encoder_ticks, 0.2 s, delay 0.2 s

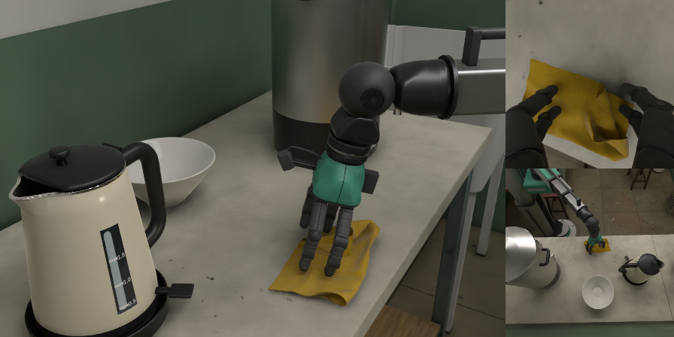R joints 55 126 126 -2 -77 97, 501 -648 19, 11 -21 -97, -88 -48 0, 93, tips 18 -55 147, 18 55 147, -18 55 146, -18 -55 146. Torso joints 728. Camera 1111 -345 479, -74 -51 -44, -55 83 -3
2670,126,126,2028,1177,3153,93,18,-55,147,18,55,147,-18,55,146,-18,-55,146,728

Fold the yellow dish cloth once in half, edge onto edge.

2671,126,126,2031,1180,3151,96,18,-57,147,18,56,147,-18,58,148,-18,-57,147,727
